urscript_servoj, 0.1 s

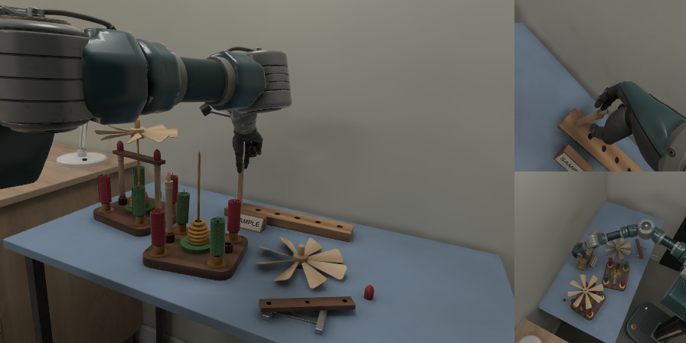R joints 90 6 -105 57 80 -44 30, 705 109 954, 0 0 -100, 87 49 0, 32, tips 14 23 124, 24 70 125, 6 70 125, -10 40 66, -21 39 60. Torso joints 722. Base. Camera -104 -580 1248, 76 59 -28, 62 -78 6
servoj([1.5675, 0.1044, -1.8282, 0.9884, 1.3981, -0.7618, 0.5211])
rq_move(171)
set_thumb([0.014, 0.023, 0.124])
set_index([0.024, 0.070, 0.125])
set_middle([0.006, 0.070, 0.125])
set_ring([-0.010, 0.040, 0.066])
set_little([-0.021, 0.039, 0.060])
set_torso([0.722])
set_base([0.000, 0.000, 0.0000])

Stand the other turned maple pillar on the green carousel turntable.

rq_move(189)
set_thumb([0.015, 0.026, 0.124])
set_index([0.024, 0.066, 0.125])
set_middle([0.006, 0.066, 0.125])
set_base([0.000, 0.000, 0.0002])
